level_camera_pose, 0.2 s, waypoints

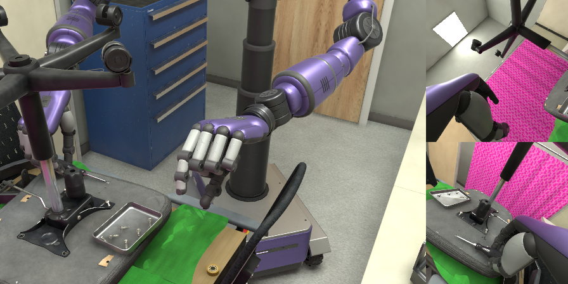R -456 836 1231, 10 99 -4, -35 0 -94, 26, tips 26 55 218, 37 106 219, 7 107 219, -21 102 213, -48 106 191. L -24 659 866, -33 65 -68, 53 72 44, 45, tips 27 -33 218, 27 -131 220, 11 -76 130, -17 -70 116, -37 -68 104. Camera 1605, 1 52 86, 100 -2 0
R386709558510599496465500406026t500500500i500500500m500500500r500500500l500500500 L494665466467565432553572544045t500500500i500500500m500500500r500500500l500500500

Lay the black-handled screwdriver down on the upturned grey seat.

R386710558509600496465500406011t502527492i499480493m501493498l499500500 L494665466468566432553572545045r500499500l500499499
